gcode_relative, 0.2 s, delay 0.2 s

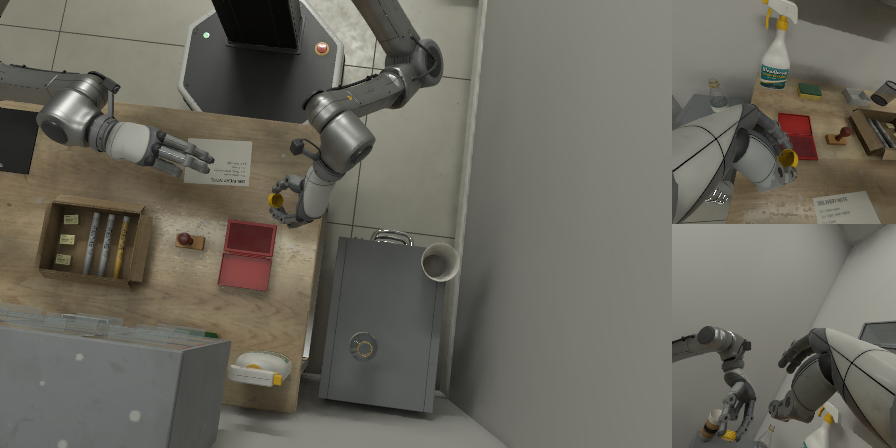R 542 85 472, 14 78 -61, 22 58 78, 51, tips 13 17 134, 25 84 135, 6 84 135, -10 43 71. L 563 215 303, -6 -70 -72, -94 -19 27, 24, tips 15 -30 134, 25 -69 135, 7 -69 135, -11 -47 60. Camera 777 378 1495, -15 -3 -99, -13 99 -1

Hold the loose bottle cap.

T1 G91 G1 X0.0 Y0.0 Z0.0 A0.0 B0.0 C0.0 S53.2
T2 G91 G1 X-1.4 Y-7.2 Z16.6 A-7.8 B0.4 C-0.5 S8.3
